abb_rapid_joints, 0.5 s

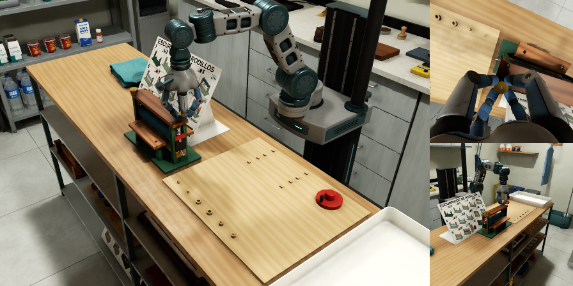R joints -29 43 21 79 1 80 101, 608 -18 196, 0 0 -100, -43 -90 0, 22, tips 0 -21 157, 21 0 156, 0 20 157, -20 0 158. Torso joints 589. Base. Camera 1209 986 875, -48 -67 -56, -81 59 0
MoveAbsJ [-29.3,42.8,20.8,79.4,1.1,79.8,101.0], vmax, fine, tool0;
g_MoveTo 22.2;
Set_thumb [0.0,-20.8,157.1];
Set_index [20.9,0.0,156.4];
Set_middle [0.0,20.4,157.0];
Set_ring [-20.4,0.0,157.9];
Set_torso [589.0];
Set_base [0.0,0.0,0.0];

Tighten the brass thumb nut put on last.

MoveAbsJ [-32.8,47.5,22.8,76.6,0.8,80.8,150.3], vmax, fine, tool0;
g_MoveTo 7.7;
Set_thumb [0.0,-9.0,151.7];
Set_index [6.6,0.0,149.3];
Set_middle [0.0,4.1,148.6];
Set_ring [-1.7,0.0,148.1];
